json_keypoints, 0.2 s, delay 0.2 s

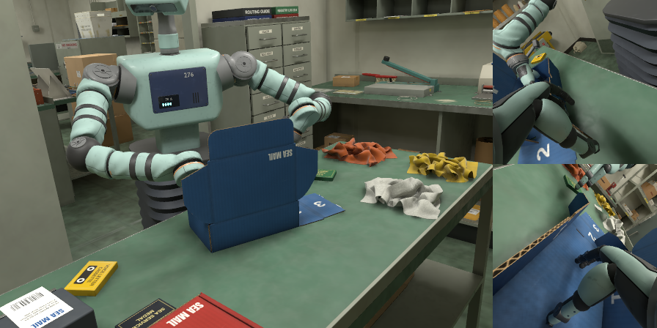R 480 -10 14, 0 1 -100, 2 100 1, 81, tips 13 -10 103, 18 89 104, 4 89 105. L 355 183 77, -22 2 -98, -19 98 6, 46, tips 13 2 103, 13 -76 102, 5 -37 63. Base. Camera 1414 -355 510, -87 37 -32, 42 91 -7
{"right": {"points": [479.5, -11.6, 133.5, 478.9, -60.8, 13.1, 480.6, 39.8, 14.0], "thumb": [12.5, -10.5, 103.1], "index": [17.6, 88.8, 104.2], "middle": [3.5, 88.8, 104.5]}, "left": {"points": [381.6, 181.2, 193.7, 349.1, 215.5, 78.6, 361.6, 151.0, 74.7], "thumb": [12.6, 1.8, 103.3], "index": [12.5, -76.3, 101.9], "middle": [4.9, -36.7, 62.6]}, "base": [0.0, 0.0, 0.000]}

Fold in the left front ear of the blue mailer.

{"right": {"points": [477.9, -11.4, 119.9, 477.2, -61.5, -0.2, 478.4, 39.1, 0.0], "thumb": [12.6, -10.4, 103.1], "index": [17.6, 88.8, 104.3], "middle": [3.7, 89.7, 105.1]}, "left": {"points": [387.4, 188.7, 161.7, 356.5, 214.3, 46.0, 365.9, 167.0, 43.1], "thumb": [12.7, -9.6, 90.9], "index": [12.6, -66.8, 91.4], "middle": [5.2, -36.7, 63.2]}}
